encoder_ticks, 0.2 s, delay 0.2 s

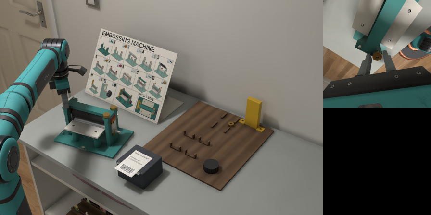R joints -11 -9 102 0 87 -114, 555 94 164, 0 0 -100, -82 -57 0, 32. Base. Camera -660 -690 1117, 77 26 -58, 29 -96 -3
1925,1944,3212,2045,3034,751,32,0,0,2048

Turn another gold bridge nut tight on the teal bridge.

1925,1944,3212,2045,3034,756,0,0,0,2048
